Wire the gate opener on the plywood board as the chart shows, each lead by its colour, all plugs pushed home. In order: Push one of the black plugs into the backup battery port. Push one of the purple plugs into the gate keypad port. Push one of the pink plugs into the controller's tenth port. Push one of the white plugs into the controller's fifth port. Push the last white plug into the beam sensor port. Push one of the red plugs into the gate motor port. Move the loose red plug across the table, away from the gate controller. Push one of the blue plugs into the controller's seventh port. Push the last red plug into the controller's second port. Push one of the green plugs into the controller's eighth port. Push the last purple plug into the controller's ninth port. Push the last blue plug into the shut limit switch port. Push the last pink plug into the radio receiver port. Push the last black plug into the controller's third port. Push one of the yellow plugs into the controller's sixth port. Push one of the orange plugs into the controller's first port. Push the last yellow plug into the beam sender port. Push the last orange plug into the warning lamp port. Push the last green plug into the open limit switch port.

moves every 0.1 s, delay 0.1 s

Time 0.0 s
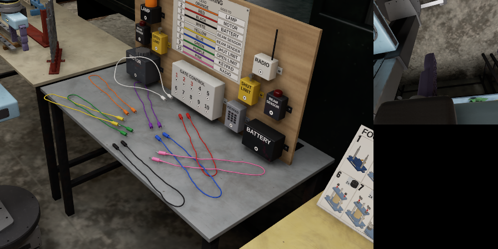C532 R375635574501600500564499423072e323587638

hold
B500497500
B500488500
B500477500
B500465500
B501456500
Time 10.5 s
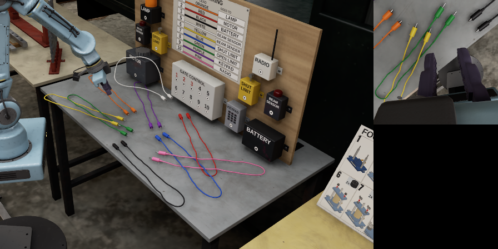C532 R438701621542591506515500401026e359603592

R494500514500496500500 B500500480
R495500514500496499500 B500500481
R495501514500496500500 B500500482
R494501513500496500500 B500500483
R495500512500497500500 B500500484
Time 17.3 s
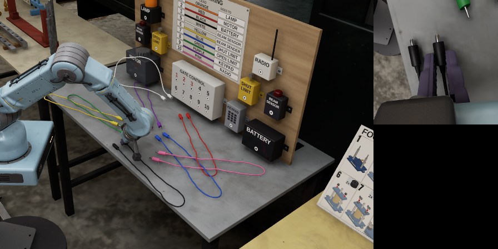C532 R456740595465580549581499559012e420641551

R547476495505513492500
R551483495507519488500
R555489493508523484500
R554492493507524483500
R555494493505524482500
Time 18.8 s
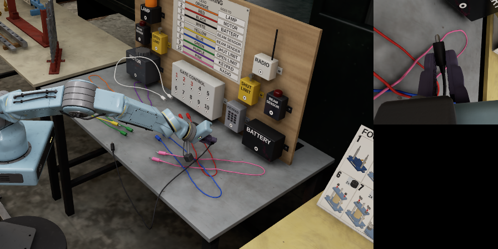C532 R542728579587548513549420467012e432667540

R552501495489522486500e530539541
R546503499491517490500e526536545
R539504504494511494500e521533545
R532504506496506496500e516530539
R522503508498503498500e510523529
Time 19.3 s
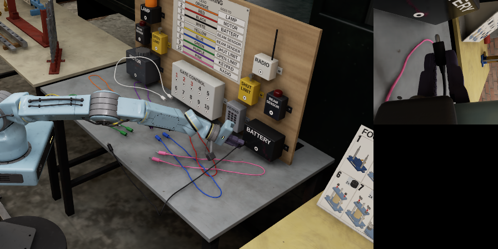C532 R566729579593533484527409468012e445685562

R512502506
hold
hold
hold
hold
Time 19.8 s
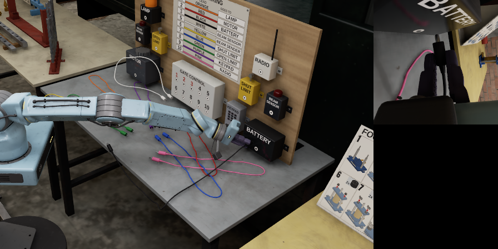C532 R569729580593532482526409468012e447689567

R502504500499500500500
R504509500498500499500
R506515500498500498500
R507517500497500497500
R506514501
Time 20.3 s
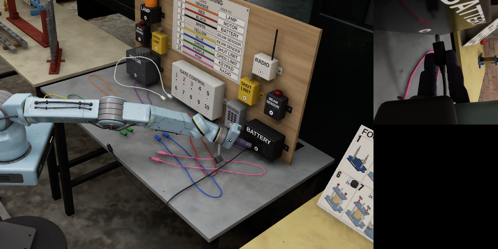C532 R571735580594530481524407472012e448696570

R505511501
R504505501
hold
R501500501
R502500502
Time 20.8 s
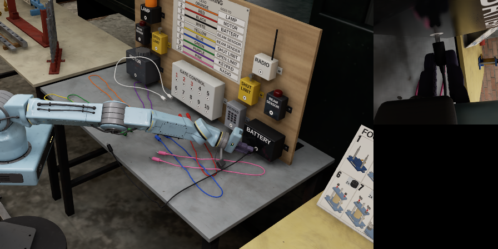C532 R573738580594529481523407472012e449701573

R502500502
R503500503
R503500503
R504500504
hold
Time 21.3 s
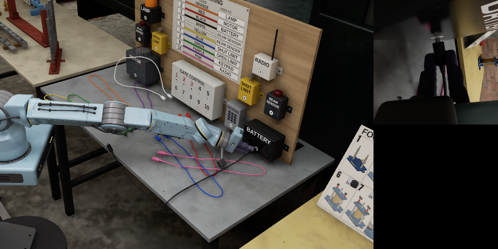C532 R574738581594529481523407472012e449703576

hold
hold
R503500503
R504500504
hold
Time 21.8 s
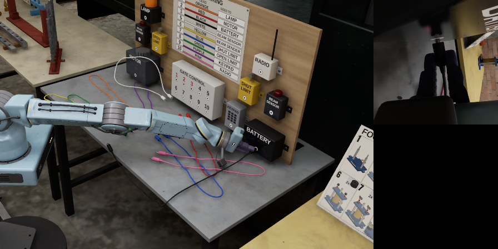C532 R574738581594529480523407472012e449703577

R503500504500499499500
hold
hold
R504500505
R505499506
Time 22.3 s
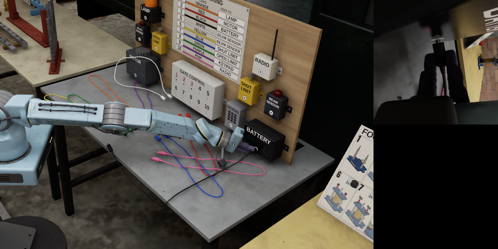C532 R574738581594529480523407472012e449704577

R506499507
R507499508
R508499510
R509498512
R506497512501497499500
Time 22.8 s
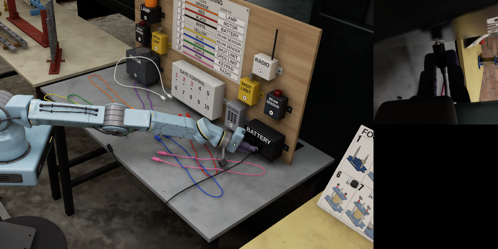C532 R576738581593530478523407472013e449710583

R500497506
R497498504501497499500e501480490
hold
R499499504
hold
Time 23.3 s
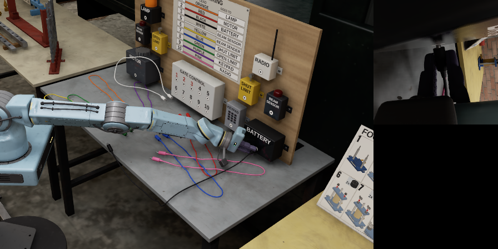C532 R576738582594529480523407472012e449706581

R499499504500498500510
R499499503
R500499500
R501501499500500500500
hold
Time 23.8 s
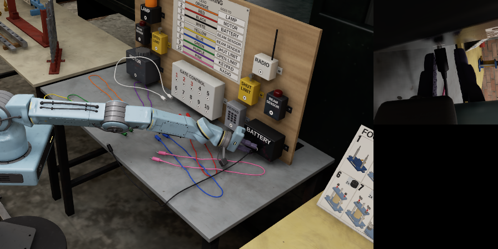C532 R576738582594529481523407473022e449705580

R500500500500500500490
hold
hold
hold
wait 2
R500500500500500500493
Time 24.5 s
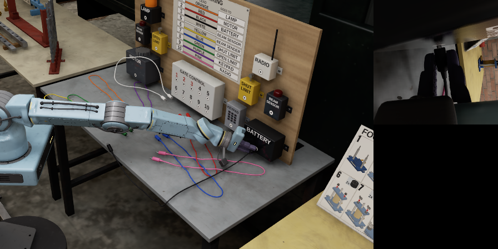C532 R576738582594529481523407473013e449705580

R500500500500500500493
R500500500500500500493
hold
hold
R500501500
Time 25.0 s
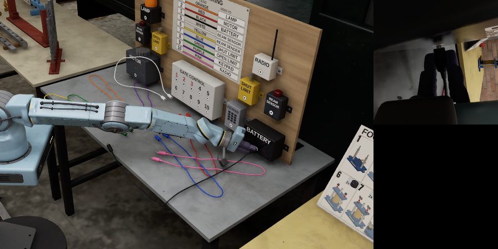C532 R576738582594529481523407473012e449705580

hold
R500501501
R500501502
R500501503
R501500504
R502500505
R503500506
R503500506
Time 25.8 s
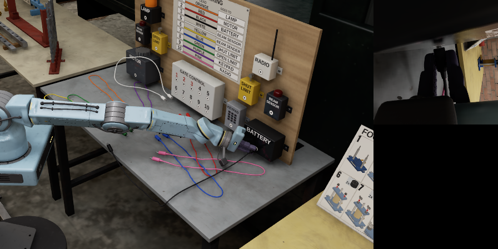C532 R576738582594529480523407473012e449707582

R503500507
R503500507
R504500507
hold
hold
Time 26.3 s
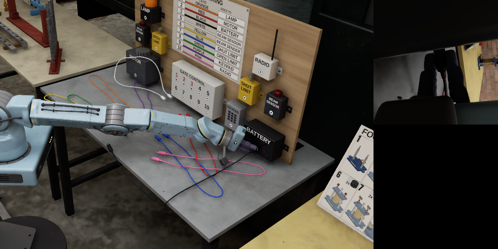C532 R576738583593529479523407472012e449713586

hold
R502499506
R500500502
R499500500
R499501499
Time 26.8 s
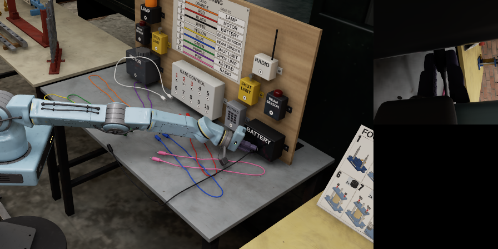C532 R576738583594529480523407473012e449707582

hold
hold
R500500502
R500500504
R500501502
